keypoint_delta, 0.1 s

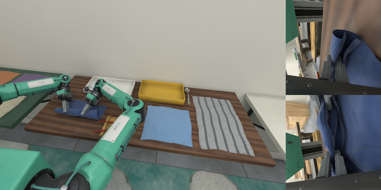R -340 666 643, -47 52 -71, 8 83 55, 9. L -453 664 660, 23 52 -82, 8 83 55, 9. Base. Camera 698, 2 62 78, 100 -4 0

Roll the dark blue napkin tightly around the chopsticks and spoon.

R500500500500506504499493495 L500499500500498497500505502 B500500500
